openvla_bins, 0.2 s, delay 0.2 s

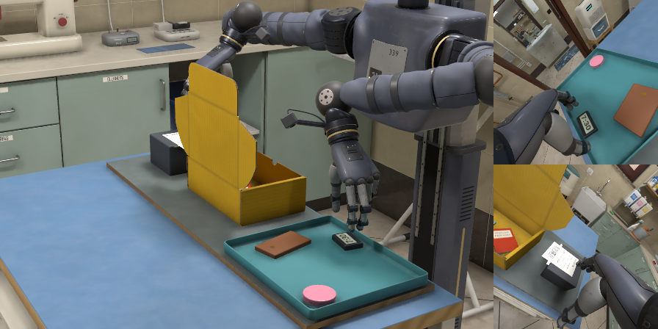R -81 -154 1927, -1 94 35, -85 18 -49, 96, tips 15 -12 123, 21 106 124, 4 106 125, -13 107 122, -28 104 102. L 187 95 1500, -1 94 35, -33 -33 88, 71, tips 14 -3 124, 24 -90 125, 6 -90 125, -10 -40 66, -22 -39 59. Base. Camera 1562, 1 -94 -35

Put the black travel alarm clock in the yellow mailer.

128 128 128 128 128 128 255 128 128 128 128 128 128 128 128 128 128 128 128 128 128 128 128 129 129 128 128 128 191 128 128 128 128 128 128 128 128 128 128 128 128 128 128 128 128 128 128
